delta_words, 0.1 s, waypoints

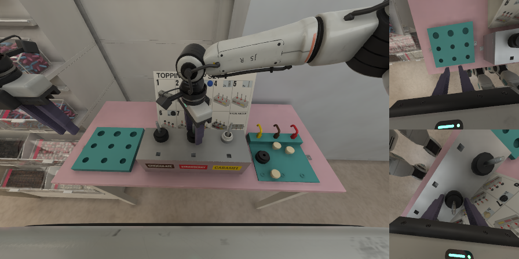R -3 391 284, 1 100 0, -46 0 89, 63. L -384 308 240, 0 100 0, 100 0 -3, 28. Base. Head 0 52. Camera 515, 0 79 61, 100 0 0

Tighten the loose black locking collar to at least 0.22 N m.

R up 1 ccw 21 L right 1 up 1 tipaway 0 B499500500 E504499
